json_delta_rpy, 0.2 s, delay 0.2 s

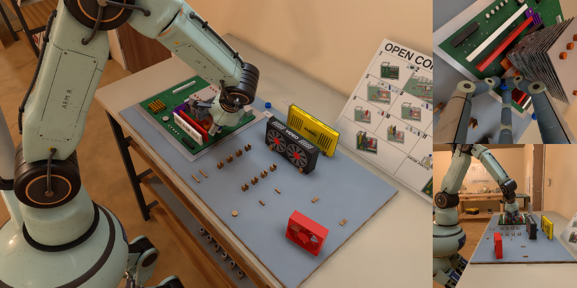R 414 4 60, 11 49 -87, 92 28 28, 15, tips 0 -18 146, 11 3 145, -12 11 145. Base. Camera -37 -581 726, 42 56 -71, 78 -63 -4

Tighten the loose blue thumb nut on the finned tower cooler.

{"arm": {"position": {"x": 0.6, "y": 0.6, "z": -1.1}, "rotation": {"roll": 0.2, "pitch": -0.2, "yaw": 14.3}, "grip": 0.15, "thumb": {"thumb_x": 0.0, "thumb_y": -2.7, "thumb_z": 0.1}, "index": {"index_x": 3.2, "index_y": 4.9, "index_z": 0.8}, "middle": {"middle_x": -2.9, "middle_y": -0.7, "middle_z": 0.7}}}
